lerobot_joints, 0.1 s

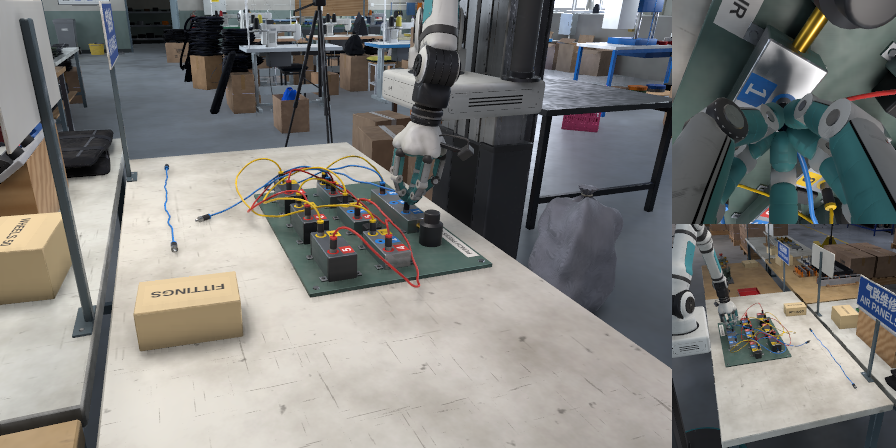R joints -60 27 126 -19 26 101, 299 342 77, 14 -6 -99, 91 -39 15, 3, tips 0 -12 147, 12 -5 148, 7 6 145, -5 6 144, -12 -4 148. Torso joints 728. Base. Camera 778 1241 437, -31 -87 -39, -94 34 0
{"j1.pos": -60.1, "j2.pos": 27.3, "j3.pos": 126.5, "j4.pos": -19.3, "j5.pos": 26.4, "j6.pos": 100.6, "grip.pos": 2, "thumb_x.pos": 0.0, "thumb_y.pos": -12.1, "thumb_z.pos": 147.4, "index_x.pos": 12.4, "index_y.pos": -4.8, "index_z.pos": 147.9, "middle_x.pos": 6.5, "middle_y.pos": 6.4, "middle_z.pos": 145.0, "ring_x.pos": -4.6, "ring_y.pos": 5.6, "ring_z.pos": 143.6, "little_x.pos": -12.3, "little_y.pos": -4.5, "little_z.pos": 147.9, "t1.pos": 728.4, "forward.pos": 0.0, "left.pos": 0.0, "turn_left.pos": 0.0}

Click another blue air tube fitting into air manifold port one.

{"j1.pos": -60.0, "j2.pos": 28.4, "j3.pos": 126.5, "j4.pos": -19.1, "j5.pos": 25.4, "j6.pos": 100.5, "grip.pos": 1, "thumb_x.pos": 0.0, "thumb_y.pos": -10.6, "thumb_z.pos": 146.7, "index_x.pos": 10.3, "index_y.pos": -3.1, "index_z.pos": 146.8, "middle_x.pos": -0.5, "middle_y.pos": 10.4, "middle_z.pos": 146.0, "ring_x.pos": 2.4, "ring_y.pos": 6.6, "ring_z.pos": 144.6, "little_x.pos": -10.4, "little_y.pos": -3.1, "little_z.pos": 146.9, "t1.pos": 727.3, "forward.pos": 0.0, "left.pos": 0.1, "turn_left.pos": 0.0}
